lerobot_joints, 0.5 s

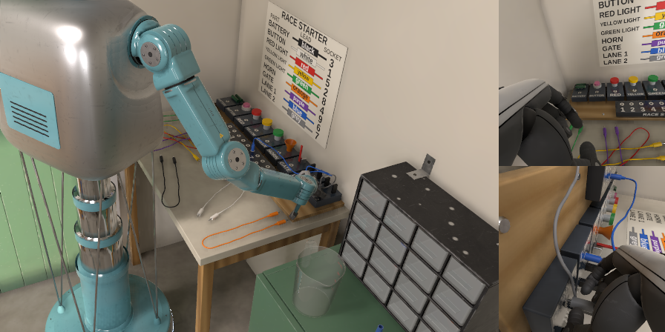R joints 0 33 13 52 124 -35 -168, 429 -562 56, 67 -48 -56, 62 79 6, 11, tips 17 28 107, 18 65 108, 7 43 73. L joints 9 24 -15 135 35 -84 43, 382 113 297, -4 -50 -86, -100 8 -1, 12, tips 17 -28 107, 17 -66 108, 6 -44 74. Torso joints 467. Base. Camera -804 -879 994, 74 35 -58, 48 -87 9
{"right_j1.pos": -0.4, "right_j2.pos": 33.2, "right_j3.pos": 12.9, "right_j4.pos": 51.6, "right_j5.pos": 123.6, "right_j6.pos": -34.9, "right_j7.pos": -168.2, "right_grip.pos": 11, "right_thumb_x.pos": 17.3, "right_thumb_y.pos": 28.4, "right_thumb_z.pos": 106.9, "right_index_x.pos": 17.7, "right_index_y.pos": 65.1, "right_index_z.pos": 107.6, "right_middle_x.pos": 6.6, "right_middle_y.pos": 42.8, "right_middle_z.pos": 73.2, "left_j1.pos": 9.4, "left_j2.pos": 24.1, "left_j3.pos": -15.4, "left_j4.pos": 134.7, "left_j5.pos": 34.9, "left_j6.pos": -83.8, "left_j7.pos": 42.9, "left_grip.pos": 12, "left_thumb_x.pos": 17.2, "left_thumb_y.pos": -28.0, "left_thumb_z.pos": 106.7, "left_index_x.pos": 17.4, "left_index_y.pos": -65.8, "left_index_z.pos": 107.6, "left_middle_x.pos": 6.4, "left_middle_y.pos": -43.7, "left_middle_z.pos": 74.0, "t1.pos": 467.2, "forward.pos": 0.0, "left.pos": 0.0, "turn_left.pos": 0.0}

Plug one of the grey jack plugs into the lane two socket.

{"right_j1.pos": -2.3, "right_j2.pos": 36.1, "right_j3.pos": 9.2, "right_j4.pos": 57.3, "right_j5.pos": 120.1, "right_j6.pos": -29.2, "right_j7.pos": -161.3, "right_grip.pos": 11, "right_thumb_x.pos": 17.2, "right_thumb_y.pos": 28.9, "right_thumb_z.pos": 106.1, "right_index_x.pos": 17.8, "right_index_y.pos": 64.8, "right_index_z.pos": 107.6, "right_middle_x.pos": 6.6, "right_middle_y.pos": 43.6, "right_middle_z.pos": 74.6, "left_j1.pos": 9.4, "left_j2.pos": 24.1, "left_j3.pos": -15.4, "left_j4.pos": 134.7, "left_j5.pos": 34.9, "left_j6.pos": -83.8, "left_j7.pos": 42.9, "left_grip.pos": 13, "left_thumb_x.pos": 17.3, "left_thumb_y.pos": -27.9, "left_thumb_z.pos": 106.7, "left_index_x.pos": 16.9, "left_index_y.pos": -66.4, "left_index_z.pos": 108.1, "left_middle_x.pos": 6.4, "left_middle_y.pos": -44.3, "left_middle_z.pos": 74.4, "t1.pos": 467.2, "forward.pos": 0.0, "left.pos": 0.1, "turn_left.pos": 0.0}
